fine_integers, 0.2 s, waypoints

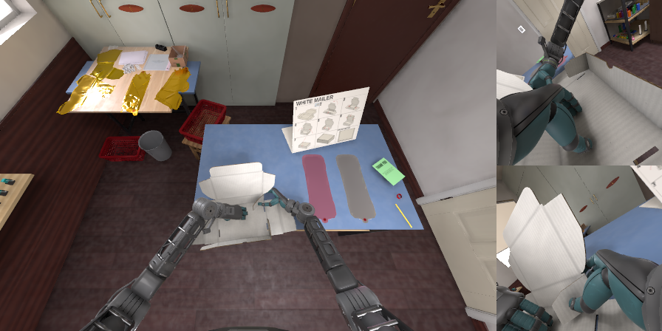R 440 -57 824, -12 95 -30, 99 13 0, 30, tips 15 22 124, 21 72 125, 3 62 126, -12 63 122. L 352 65 798, 2 1 -100, -6 100 1, 56, tips 15 -11 125, 21 -82 125, 4 -82 125, -13 -83 122. Base. Head 0 64. Camera 223 0 1640, 44 0 -90, 0 -100 0
43999,-5750,82440,-13237,-15012,-9683,3017,1482,2186,12444,2126,7235,12539,347,6171,12617,-1208,6330,12178,35220,6451,79783,-982,31222,181,5585,1515,-1117,12462,2146,-8197,12542,400,-8208,12538,-1263,-8315,12163,0,0,0,-14,11155

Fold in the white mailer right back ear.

43880,-5048,82327,-13239,-14999,-9672,656,1632,4322,11889,2025,5948,12283,448,5842,12357,-1208,6143,12176,34390,6936,78099,-917,31309,966,5856,1504,-1137,12462,2258,-8676,12610,400,-8299,12635,-1267,-8335,12160,3,7,3,-16,11155
